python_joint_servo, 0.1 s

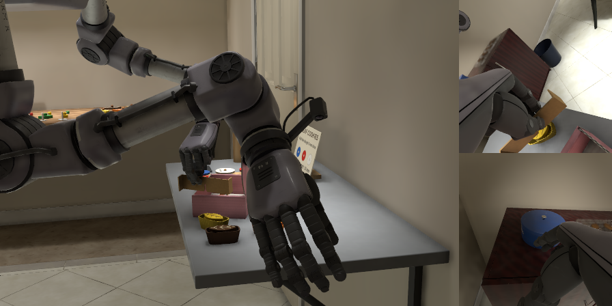R joints 0 2 112 141 87 -80, 479 -304 991, 50 -7 -86, -11 -99 2, 96, tips 15 -12 123, 26 105 124, 5 106 125, -16 106 122, -40 102 103. L joints -28 49 107 82 -79 -114, 216 390 895, 12 -5 -99, 44 90 1, 0, tips 15 -40 124, 21 -54 126, 5 -52 125, -12 -42 58, -28 -40 52. Torso joints 624. Base. Camera 421 -911 1247, -9 97 -21, 100 9 -3
right.servo_j([-0.005, 0.036, 1.956, 2.460, 1.525, -1.394])
right.gripper.move(0.096)
right.move_thumb(0.015, -0.012, 0.123)
right.move_index(0.026, 0.105, 0.124)
right.move_middle(0.005, 0.106, 0.125)
right.move_ring(-0.016, 0.106, 0.122)
right.move_little(-0.040, 0.102, 0.103)
left.servo_j([-0.481, 0.861, 1.870, 1.435, -1.383, -1.991])
left.gripper.move(0.000)
left.move_thumb(0.015, -0.040, 0.124)
left.move_index(0.021, -0.054, 0.126)
left.move_middle(0.005, -0.052, 0.125)
left.move_ring(-0.012, -0.042, 0.058)
left.move_little(-0.028, -0.040, 0.052)
torso.move(0.624)
base.move(0.000, 0.000, 0.000)

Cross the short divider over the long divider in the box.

left.servo_j([-0.470, 0.988, 1.697, 1.652, -1.319, -2.082])
left.move_thumb(0.015, -0.047, 0.122)
left.move_index(0.021, -0.049, 0.124)
left.move_middle(0.005, -0.049, 0.124)
left.move_little(-0.027, -0.039, 0.053)
